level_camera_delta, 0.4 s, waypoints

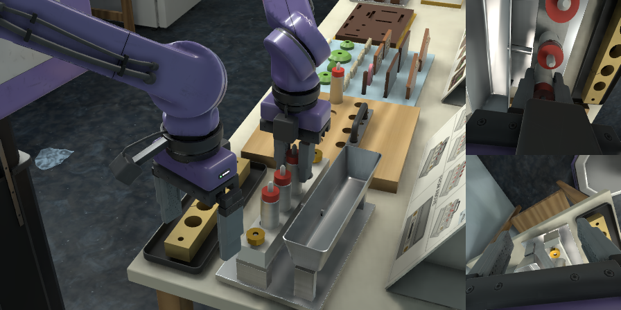R -56 529 608, 0 100 0, -73 0 68, 94. L 79 594 819, 0 100 0, -89 0 46, 27. Base. Camera 724, -2 57 82, 100 3 0

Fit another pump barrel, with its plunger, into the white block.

R500500500 L500510500500500500473 B500500500
